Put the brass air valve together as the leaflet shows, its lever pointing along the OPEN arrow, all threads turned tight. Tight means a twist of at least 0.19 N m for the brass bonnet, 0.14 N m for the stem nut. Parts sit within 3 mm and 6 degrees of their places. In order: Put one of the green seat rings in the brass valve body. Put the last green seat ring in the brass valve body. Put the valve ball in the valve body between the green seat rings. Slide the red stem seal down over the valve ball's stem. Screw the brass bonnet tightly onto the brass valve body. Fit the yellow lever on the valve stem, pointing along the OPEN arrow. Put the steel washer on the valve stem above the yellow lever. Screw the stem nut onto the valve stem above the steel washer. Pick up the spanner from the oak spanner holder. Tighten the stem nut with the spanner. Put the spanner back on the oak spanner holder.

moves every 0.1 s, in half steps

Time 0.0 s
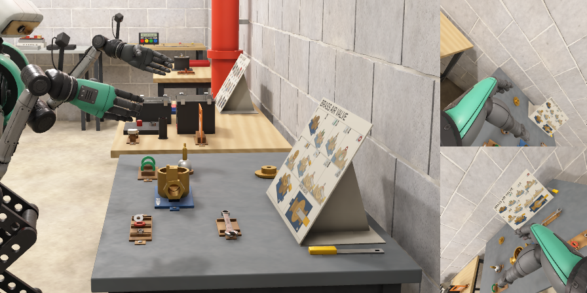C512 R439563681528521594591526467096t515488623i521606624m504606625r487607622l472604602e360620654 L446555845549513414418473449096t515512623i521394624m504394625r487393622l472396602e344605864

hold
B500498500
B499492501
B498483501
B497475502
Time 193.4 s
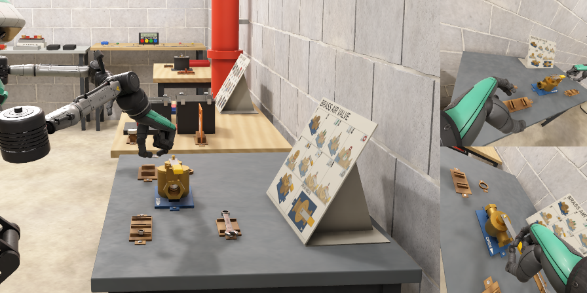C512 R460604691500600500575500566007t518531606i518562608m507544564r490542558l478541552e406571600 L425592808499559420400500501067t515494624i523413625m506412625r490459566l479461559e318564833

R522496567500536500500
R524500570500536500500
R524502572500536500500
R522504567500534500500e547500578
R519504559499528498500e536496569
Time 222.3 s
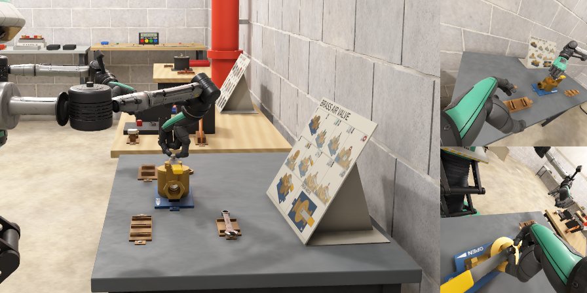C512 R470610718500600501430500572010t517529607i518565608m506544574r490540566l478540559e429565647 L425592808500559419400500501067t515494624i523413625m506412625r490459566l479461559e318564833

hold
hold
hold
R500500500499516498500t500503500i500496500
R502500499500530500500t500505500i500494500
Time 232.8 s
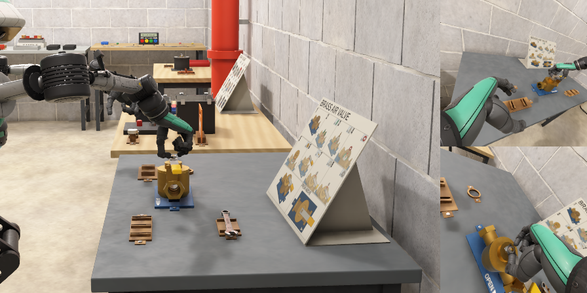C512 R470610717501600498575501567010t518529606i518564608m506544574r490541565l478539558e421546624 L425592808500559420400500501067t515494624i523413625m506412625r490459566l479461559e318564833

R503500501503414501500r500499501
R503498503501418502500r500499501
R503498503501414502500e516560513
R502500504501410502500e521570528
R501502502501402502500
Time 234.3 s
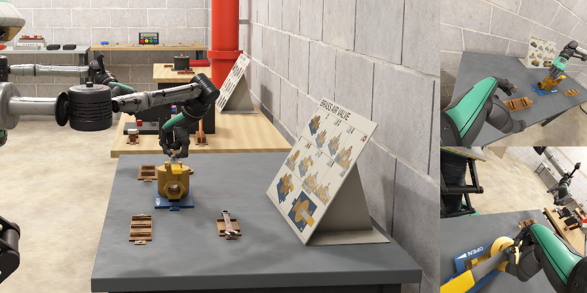C512 R470611718500600500436500577006t517531606i518562608m506544574r490540566l478539559e429565646 L425592808499559419400500501067t515494624i523413625m506412625r490459566l479461559e318564833

R499500498500538500500i500495500
R501498497t500502500i499500500
Ri500501500
Rt500502500
R500502500500518500500t500503500
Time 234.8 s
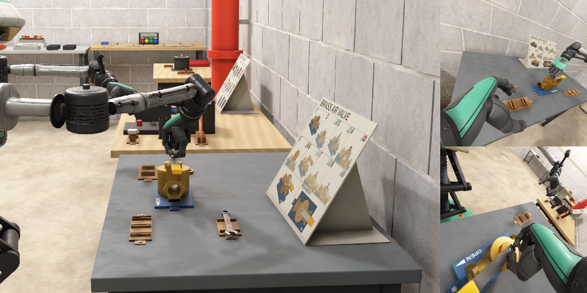C512 R470610718500600500448500585002t517535606i518561608m506544574r490540566l478539559e428565641 L425592808499559419400500501067t515494624i523413625m506412625r490459566l479461559e318564833

R499502498500550500500t500503500e491492449
R500502496500578500500t500498500i500499500
R500502496500594500500t500501498i500496498m500500499r500500499
R501500497500598500500t501504497i501493497m500500497r500500497l501500497e475470437
R501500497502594499500t501507496i501492496
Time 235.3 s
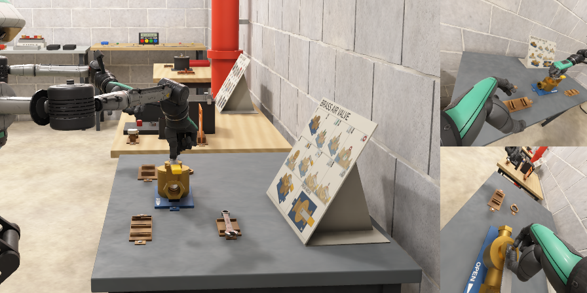C512 R470611717500600499521501598001t517536605i518559607m507544572r490540564l479539557e423561625 L425592808499559420400500501067t515494624i523413625m506412625r490459566l479461559e318564833

R499498498501590497500i501494497m500500497r500500497
R497498499501588497500i501494497m500500497r500500497l501501498
R497498499500588500500m500500497r500500497l501501498e500482504
R498498501500594500500m500500497r500500497l500500498
R500498500499600498500i501493497m500500497r500500497l500500498
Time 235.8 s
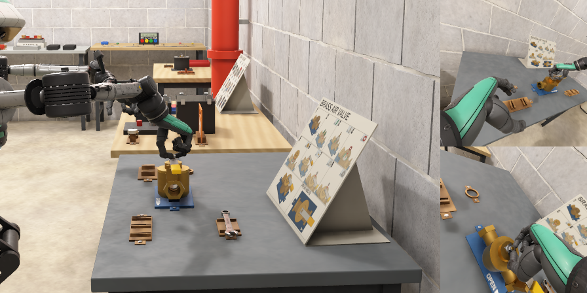C512 R470611716499600500587501549001t516536605i518559607m507544567r490540560l479540554e422554622 L425592808499559420400500501067t515494624i523413625m506412625r490459566l479461559e318564833

R500498500499604498500
R499498503499606498500t502507497i501494497m500500497r500501498l500501498e525486579
R499498503499608498500
R501498502497608499500e518486599
R502500504498606501500t503508497m500501498r499501499l500501499
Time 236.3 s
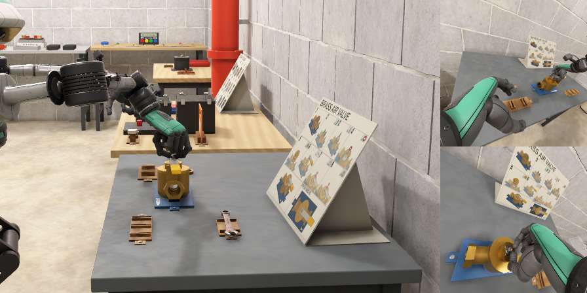C512 R469611716500600501590500456001t515534606i519557607m507544564r491541557l479541552e427551642 L425592808500559420400500501067t515494624i523413625m506412625r490459566l479461559e318564833

R502500504498606501500e506492604
R502500504498600501500i501496498r499501499e494474598
R503500503498588501500t504509496r500501499e490474587
R503500503498558501500r500502499
R504500500498526501500
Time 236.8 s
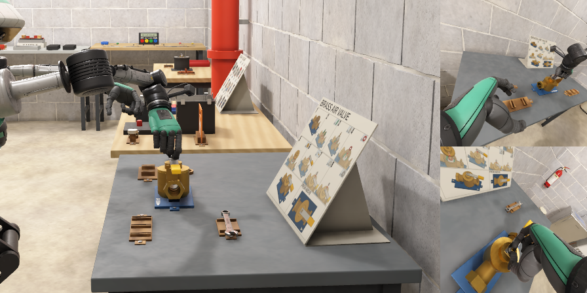C512 R468611717501600500538500408002t515535606i519558607m507545562r490543556l478542551e427548663 L425592808500559419400500501067t515494624i523413625m506412625r490459566l479461559e318564833

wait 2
Rt504508497
Rt502503499i500498499
Rt500499500i500501500
R506500498498494501500
R506498499498466501500t500498500i500502500e495472483
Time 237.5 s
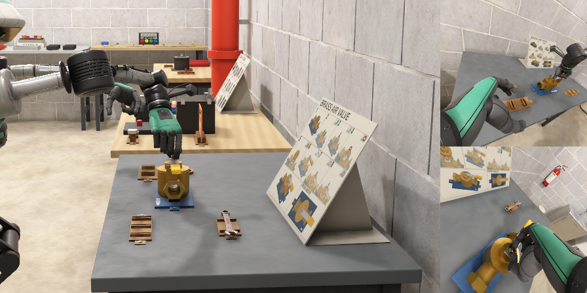C512 R468611717501600500537500407003t515534606i519558607m507545562r490543556l478542551e427548664 L425592808500559419400500501067t515494624i523413625m506412625r490459566l479461559e318564833

R506496498499432503500t501497501i500503500e494456457
R503496497499408503500t501496500i500504500
R502498495500394500500t501496500
R503500497500390500500
R502498499500388500500t501500500i499501500m500499504r500498504l500500502
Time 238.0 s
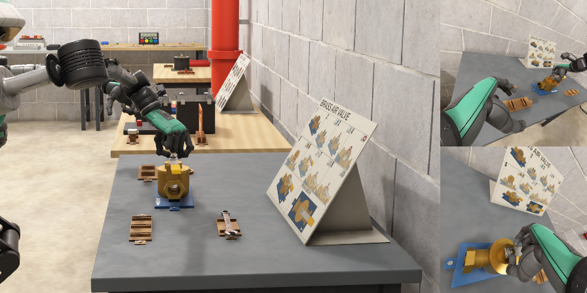C512 R470611717500600500594500466011t515528607i519563607m507545562r490543556l478542551e425541645 L425592808499559419400500501067t515494624i523413625m506412625r490459566l479461559e318564833

R503498501500388500500t501501500i499501500m500499506r500499503l500499503e483512405
R503498501500390500500t501501500m500500507r500498506l501498506
R503498501500396500500t501500500i500501500m500500506r500499504e482520432
R502498499500402500500t501500500m500500505r500500504l500500503
R504498500500408500500m500499504r500500502l500500502
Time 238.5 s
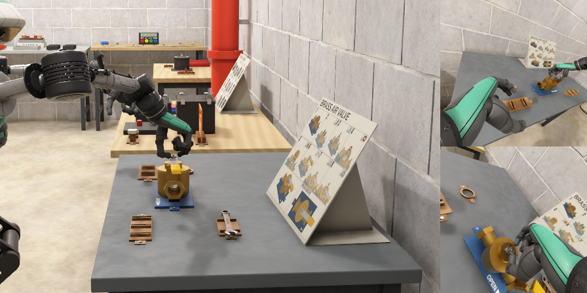C512 R470610717500600499580501560010t517529607i518564608m507544572r490541563l479540557e421546624 L425592808500559419400500501067t515494624i523413625m506412625r490459566l479461559e318564833

R503500501503414501500r500500502l500500502
R503500503503416501500r500500502
R503498503500414500500r500500502e515566511
R501498502500410500500r500499501e520576526
R500502500501402502500
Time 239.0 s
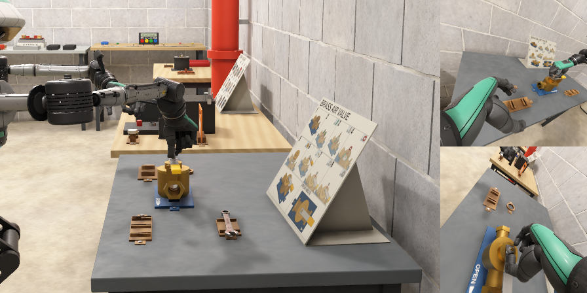C512 R470610717501600499513501599010t517529607i518565608m507543574r490541566l478540559e423560624 L425592808500559420400500501067t515494624i523413625m506412625r490459566l479461559e318564833

R499502503501394502500
R498500505500396500500
R497500503500404500500
R496498502500430500500e512496578
R498498501499468498500
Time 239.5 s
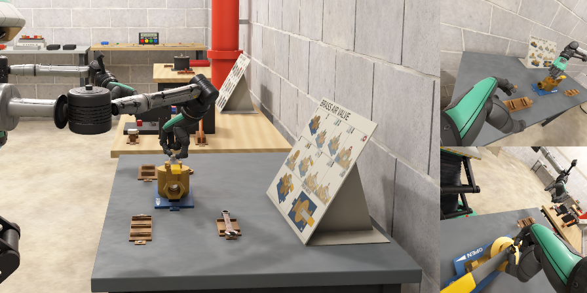C512 R470611718500600500437499577010t517529607i518565608m507543574r490540566l478540559e429565646 L425592808499559420400500501067t515494624i523413625m506412625r490459566l479461559e318564833

R499498498497492499500
hold
hold
R503500501499526498500t500505500i500495500
R503500501499550498500
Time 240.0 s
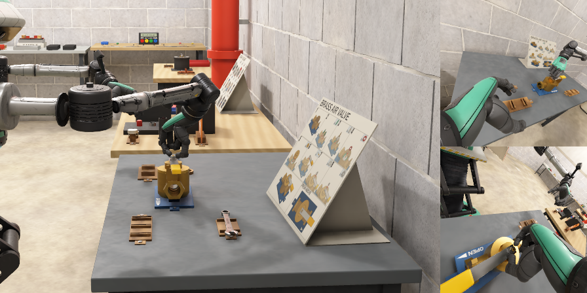C512 R470611718500600499436501577008t517530607i518563608m507543574r490540566l478540559e429565645 L425592808499559419400500501067t515494624i523413625m506412625r490459566l479461559e318564833

R501500497500558500500i500495500
R499498498502554499500t500502500i500495500e488492442
R501498497502536499500i500501500
R502500499500520500500t500499500i500499500
R502502499500536500500t501500498i501497498m500501499
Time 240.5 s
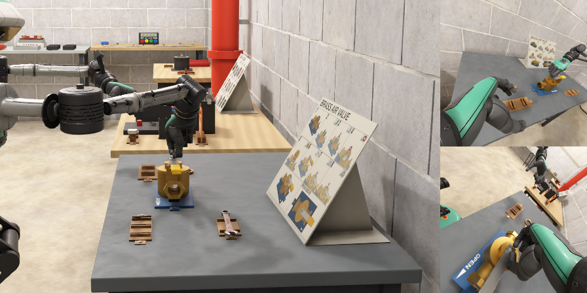C512 R470610718501600499469501595002t517535607i518560608m507543574r490540566l478540559e426564633 L425592808500559419400500501067t515494624i523413625m506412625r490459566l479461559e318564833

R501502497500564500500t501501498i501495498m500500497r500500498l501500498
R500502496502584499500t501503498i501495498m500500497r500500497e480476443
R499500494502590499500t500504499m500500497r500500497l500500497
R498500496500590500500i501494498m500500497r500500497
R499502498500590500500t500505498m500500497r500500497l500500498
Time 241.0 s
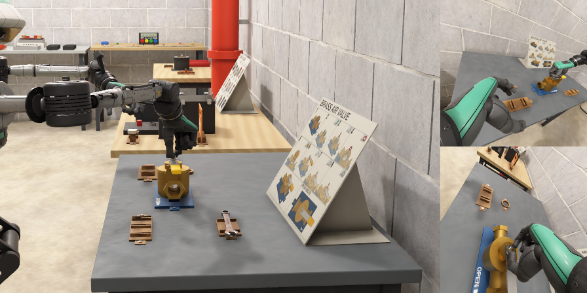C512 R470611717500600499541501591002t517534606i519558608m507543570r490540562l478540556e422558622 L425592808499559420400500501067t515494624i523413625m506412625r490459566l479461559e318564833

R499502498500592500500t501506498i501493497m500500497r500500497l501501498
R497502497500596500500t501507497i501492496m500500497r500500497l501501498e507494517
R497502499500604500500m500500497l500501498
R499502498500608500500m500500497r500501498l500500498
R497502499499610498500e525486579
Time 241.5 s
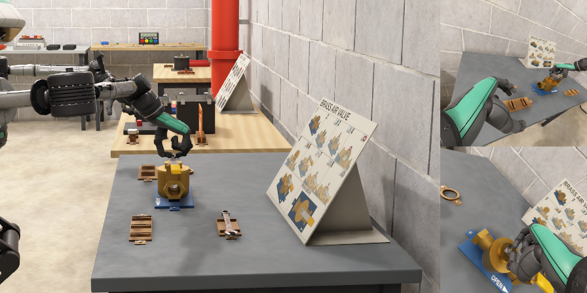C512 R470611717499600500597500523001t518534606i518558608m507544565r490540558l479541553e424554628 L425592808499559420400500501067t515494624i523413625m506412625r490459566l479461559e318564833

R498502501497612499500i502492496m500501498r500501498l500501498e523480595
R498502501498612501500e519484605
R499502503498612501500
R499504503498610501500r499502499e505490607
R499504503499602503500e493470601
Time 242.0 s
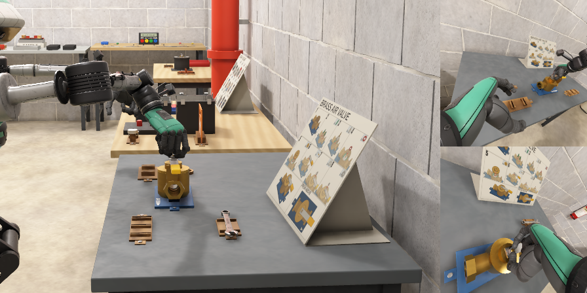C512 R469611717501600501571500430002t517534606i519557608m507545563r490542556l478542551e428551653 L425592808500559420400500501067t515494624i523413625m506412625r490459566l479461559e318564833

R501502502499586503500e490478583
R501502502498552501500
hold
hold
hold
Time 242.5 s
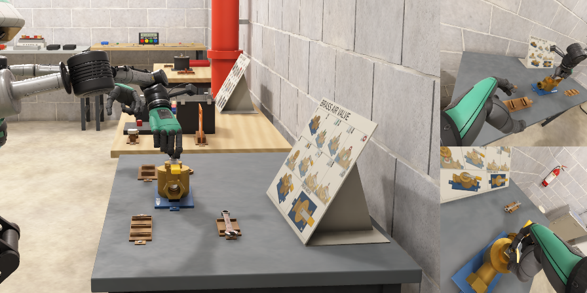C512 R468611717501600500537499407002t516534606i519557608m507545563r490543556l478542551e427548664 L425592808500559419400500501067t515494624i523413625m506412625r490459566l479461559e318564833

Rt502506498i500494497
R503502501499502503500t501502499i500498499
Rt500499500i500501500
R502502499501494502500t500498500
R502500499501464502500t500497501i500502500e498474479
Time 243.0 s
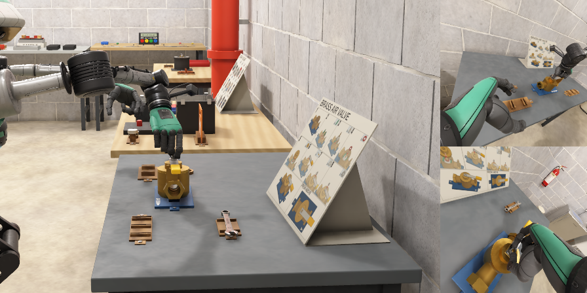C512 R469611717501600499538499408003t516533606i519558608m507545563r490543556l478542551e427548664 L425592808499559419400500501067t515494624i523413625m506412625r490459566l479461559e318564833

R503498497499432503500t500497501i500503500e495460452
R501496497499408503500t500495500i500506500m500500502r500499501l500499501
R501498497501396502500t501496500i499505500m500499506r500499502
R501500497500390500500t501498500m500498507r500498506l501498505
R502500499500388500500t501501500m500499507r500499504l501499503
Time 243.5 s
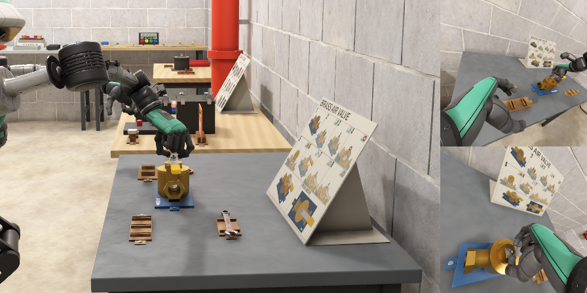C512 R469611717500600499594500466011t517527607i518564608m507543568r490541559l478540553e425542645 L425592808499559419400500501067t515494624i523413625m506412625r490459566l479461559e318564833

R503498501500388500500m499500505l501498503e482510401
R503498501500390500500t500502500r500498503l500499504
R503498501500396500500m500501502e478516429
R503498501503404501500r500499503l500501503
R504498500503410501500
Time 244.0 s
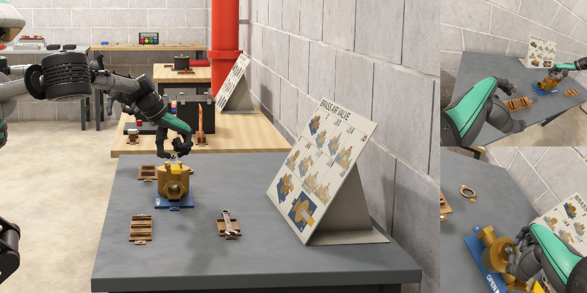C512 R470611717500600498580501560010t517529607i518565608m506544574r490539564l478539559e421546624 L425592808499559419400500501067t515494624i523413625m506412625r490459566l479461559e318564833

R504498500503414501500r500501501l501500501
R503498501501416502500r500501501
R502498504501414502500r500501501e513556510
R502500504501410502500e522576530
R501502502500402500500
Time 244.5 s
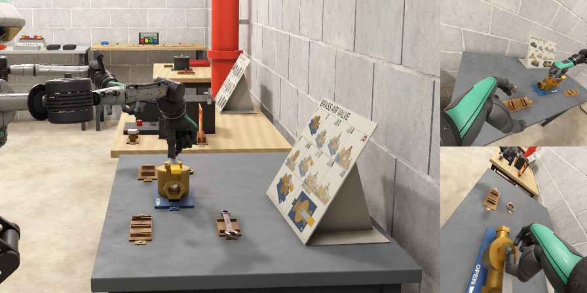C512 R470610718500600499513501599009t517530607i518565608m506544574r490540566l479539560e423560625 L425592808500559420400500501067t515494624i523413625m506412625r490459566l479461559e318564833

R498504501500394500500
R497498503500396500500
R497500503500406500500
R497498503500430500500
R498498501500466500500
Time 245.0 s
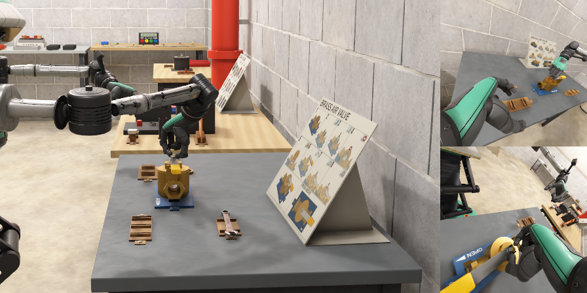C512 R470610718500600500434500575010t517530607i518565608m506544574r490540566l479539560e429566646 L425592808499559420400500501067t515494624i523413625m506412625r490459566l479461559e318564833

hold
hold
hold
hold
R500500500498516501500t500503500i500496500e500494485
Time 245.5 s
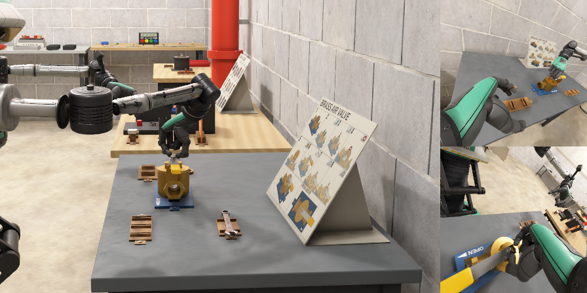C512 R470610718500600500431500572010t517530607i518565608m506544574r490540566l479539560e429566647 L425592808499559420400500501067t515494624i523413625m506412625r490459566l479461559e318564833

R500500500500530500500t500505500i500494500
R501498497500536500500
R501500497500532500500i500494500
R499500498500520500500i500499499
R500500500500514500500t500501500
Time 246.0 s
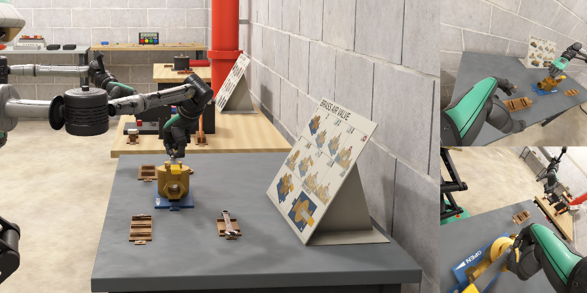C512 R470610718500600499451500587002t517534607i518559609m506544574r490540566l479539560e428566639 L425592808499559419400500501067t515494624i523413625m506412625r490459566l479461559e318564833

R502502499500534500500t501500499i501496498
R501502497499562498500t501501498i501494498m500500498r500500498l500500498e486490441
R502502495499584498500m500500497r500500497l500500497
R501502493502596499500t501503498m500500497r500500497
R500502496502598499500i501495498m500500497r500500497l501500497e477468447
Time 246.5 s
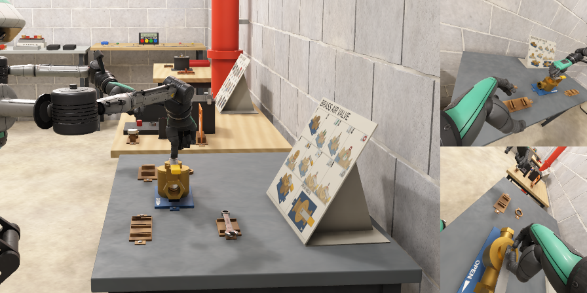C512 R470611718500600499509501600002t518534606i518558608m507544571r490540563l479539557e424563625 L425592808499559419400500501067t515494624i523413625m506412625r490459566l479461559e318564833

R500504496502594499500t500504498i501494497m500500497
R498504496500590500500t500505498i501493497m500500497r500501497l501501498
R498504496500590500500m500500497l500501498e498484501
R499504498500592500500t500506497i501492496m500500497r500501498
R499504498500598500500i502492496m500500497r500501498l500501498
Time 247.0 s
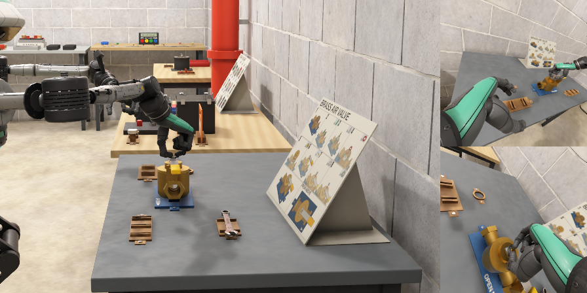C512 R470610717500600500581500559002t518534606i518558608m507544566r490541559l479540554e422556622 L425592808500559419400500501067t515494624i523413625m506412625r490459566l479461559e318564833

R499504498499602498500
R497504499497604499500m500501498r500501498l500501498
R497504499498606501500e524490587
R498504501498606501500e519484596
R498504501498604501500m500500499r499501499
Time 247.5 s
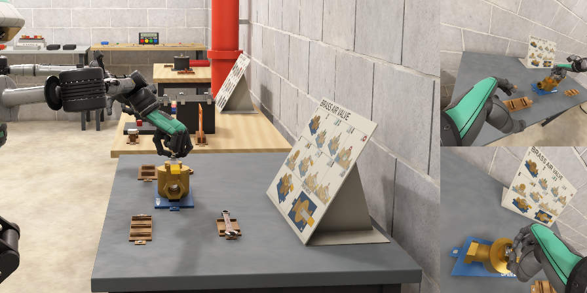C512 R469610717500600501595500468002t517534606i519558608m507545564r490542557l478541551e427553641 L425592808499559420400500501067t515494624i523413625m506412625r490459566l479461559e318564833

R498504501496604502500e507492597
R499504503496598502500e496470597
R499504503496590502500e487458591
R501502502498568501500e488474568
R503502501498534501500
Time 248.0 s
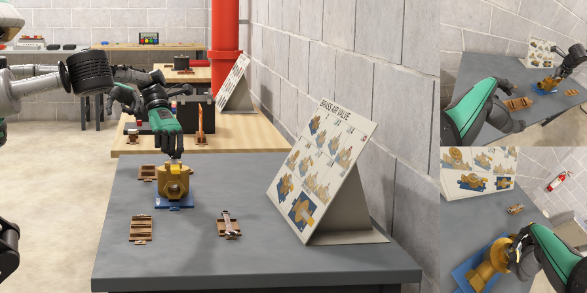C512 R468611717501600500541499409002t517534606i519558608m507545563r490543556l478541551e427547663 L425592808500559419400500501067t515494624i523413625m506412625r490459566l479461559e318564833

hold
hold
hold
R502502499501502502500t501503499i500495498
Rt500501500i500499500
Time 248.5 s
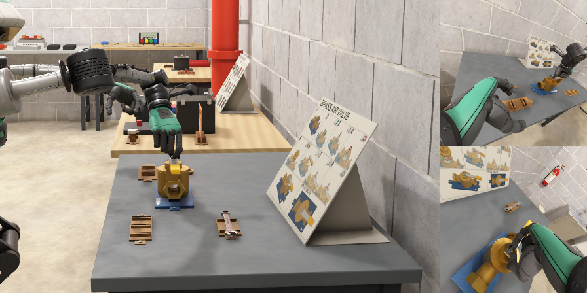C512 R468610717501600500537499407002t517534606i519558608m507545563r490543556l478541551e427547664 L425592808500559419400500501067t515494624i523413625m506412625r490459566l479461559e318564833

Rt500499500i500501500
R502502499498492501500t500498500i500502500
R502502499498464501500t500497501i500503500
R503498497500432500500t500496501i500503500
R503496497501408502500t500495500i499505499m500499504r500498502l500499502e498474425
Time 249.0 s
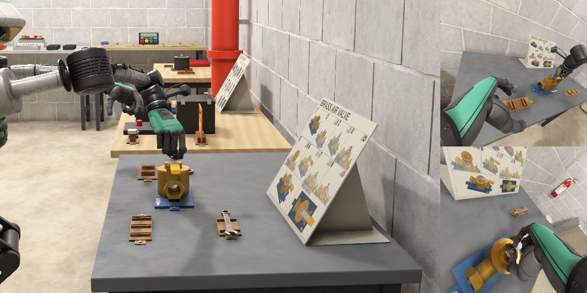C512 R469611717501600500559499419007t516531607i519561609m507545563r490543556l478541551e427546659 L425592808499559419400500501067t515494624i523413625m506412625r490459566l479461559e318564833

R501496497500396500500t501497500m500498507r500499504l500499503
R501498497500390500500t501499500m500498507r500499503l501497504e490488406
R502500499500388500500t501501500m500500506r500499506l501499505
R503500501500388500500m500501504e481506404
R503500501500390500500m500501503r500500504l500501503
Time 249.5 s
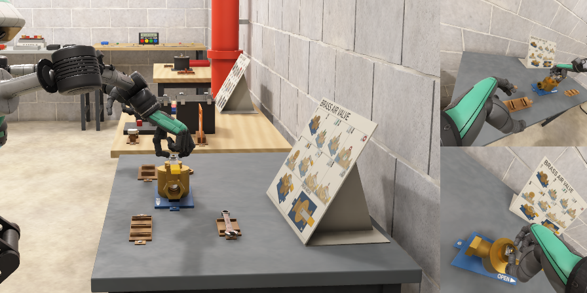C512 R469611717500600499600500507010t517529606i518564608m507543572r490540563l479539557e423543634 L425592808499559419400500501067t515494624i523413625m506412625r490459566l479461559e318564833

R503498501500396500500l500500502
R503498501501404502500r500500502e486520447
R504498500503410501500
R503498501503414501500
R503500501501416502500
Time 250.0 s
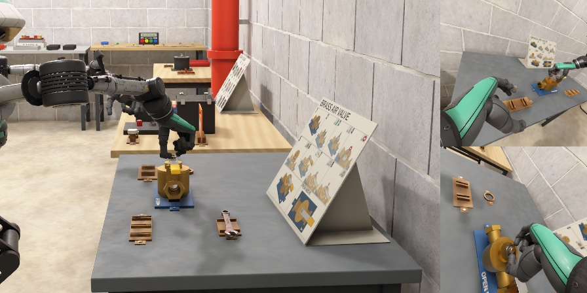C512 R470610717501600499557501582010t517529606i518565608m507544574r490540566l478539559e420550622 L425592808500559419400500501067t515494624i523413625m506412625r490459566l479461559e318564833

R503500503501414502500e516562513
R502500504501410502500e521572528
R501502502500404500500
R499498503500394500500
R497500503500396500500
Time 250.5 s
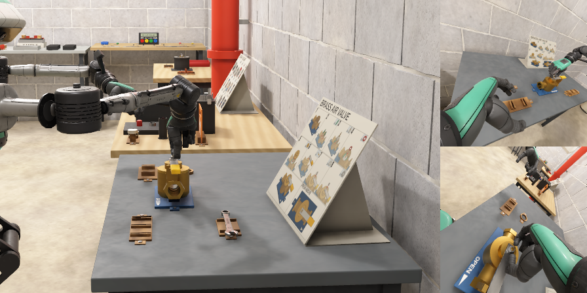C512 R470610718500600499474501597010t517529606i518565608m507544574r490540566l478539559e426564632 L425592808499559420400500501067t515494624i523413625m506412625r490459566l479461559e318564833

R497500503500404500500e517504595
R496500502500430500500
R498498501500468500500
hold
hold
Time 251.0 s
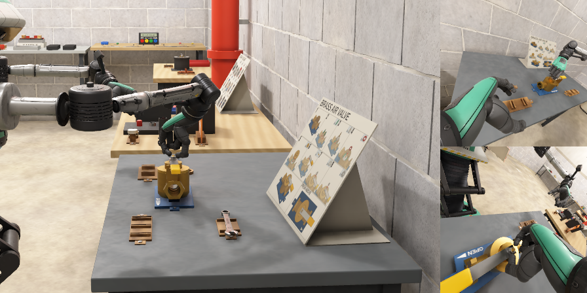C512 R470610718500600500431500573010t517529606i518565608m507544574r490540566l478539559e429565647 L425592808499559419400500501067t515494624i523413625m506412625r490459566l479461559e318564833

hold
hold
R500500500500514500500t500503500i500497500
R502500499500530500500t500505500i500495500
R501500497500536500500
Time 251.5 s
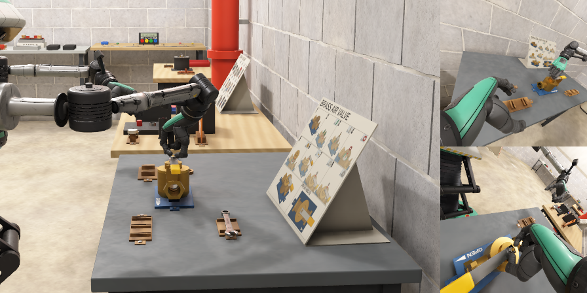C512 R470611718500600500437500577008t517530606i518563608m507544574r490540566l478539559e429565644 L425592808499559419400500501067t515494624i523413625m506412625r490459566l479461559e318564833

R501498497500534500500t500503500i500495500
R499500498500522500500i500495500
R500500500500516500500t500502500i500501500
R502502499500536500500t500502500i500501500e491492463
R503504497500566500500t501500499i501497499r500500499
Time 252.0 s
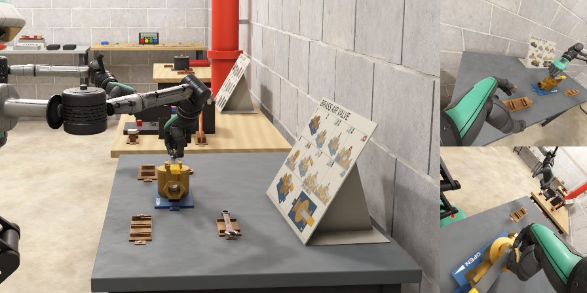C512 R470611718500600499463501593001t517535606i518560608m507544574r490540566l478539559e427564636 L425592808499559419400500501067t515494624i523413625m506412625r490459566l479461559e318564833

R502502495499588498500t501501498i501494498m500500498r500500498l501500498
R500502496499596498500m500500497r500500497e474470435
R498500496502596499500t500503499m500500497r500500497l501500497
R498500496502590499500t500504498i501494498m500500497r500500497
R498502496502586499500t500505498i501493497m500500497r500500497l500500498
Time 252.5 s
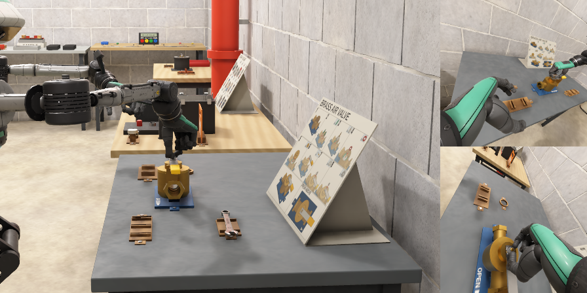C512 R470611717500600499545501590002t518534606i518558608m507544570r490540562l479539556e421557621 L425592808499559419400500501067t515494624i523413625m506412625r490459566l479461559e318564833

R499502498500588500500t500506497m500500497r500500497l500500498
R499502498500590500500
R497502499500596500500t501508497i502492496m500500497r500501498l501501498
R497502499500606500500
R498502501497612499500m500500497r500501498l500501498e526480585
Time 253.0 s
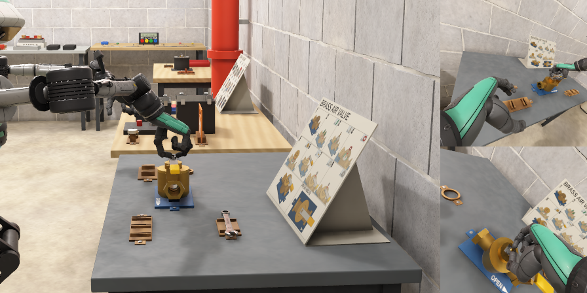C512 R470611717500600501597500524002t518534606i519558608m507544566r490541559l479540553e424552628 L425592808499559420400500501067t515494624i523413625m506412625r490459566l479461559e318564833

R498502501497612499500
R498502501498604501500
R499502503498592501500t501508496m500501499r500501498l500501499e514504588
R499502503498562501500
R501502502498528501500
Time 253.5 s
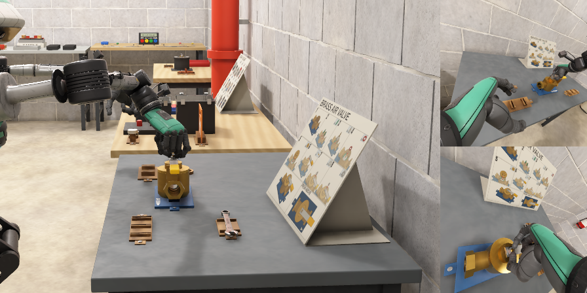C512 R469611717501600500584500446002t517534607i519557608m507544563r490541557l478541552e428551648 L425592808499559420400500501067t515494624i523413625m506412625r490459566l479461559e318564833

Rr499502499
hold
Rt502507496r500501500
Rt501503498i500497498
R503502501t500499500i500501500r500499500
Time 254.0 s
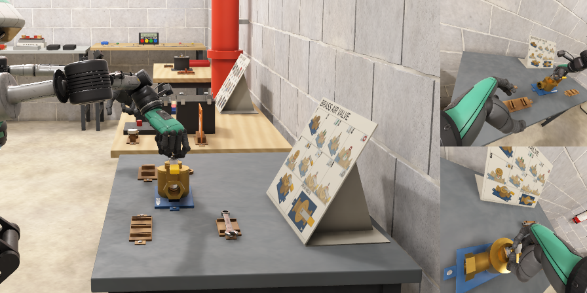C512 R469611717501600500580499441002t517534607i519557608m507545563r490543556l478542551e428551649 L425592808500559420400500501067t515494624i523413625m506412625r490459566l479461559e318564833

Rr500499500
Rt500498500i500502500
R500488500t500497500i500503500
R499470498t500495501i500504500
R498462481504500498500t500491500i499510500m500499505r500499502l501498502
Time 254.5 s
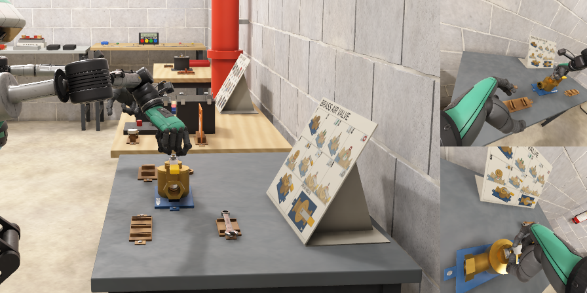C512 R469608717500600500580500441008t517530607i519561608m507545563r490542556l478542551e428550650 L425592808499559419400500501067t515494624i523413625m506412625r490459566l479461559e318564833

R498466455510500493500t500491500i498514500m500498507r500498506l501498503
R496474425515502489500t500492500i498511500m500499507r500500505l500498506e482492403
R496478404520502485500t500496500m499500506r500500503e468494381
R495482393522502484500r500500502l500500503
R495482391522502484500r500500502l501500502
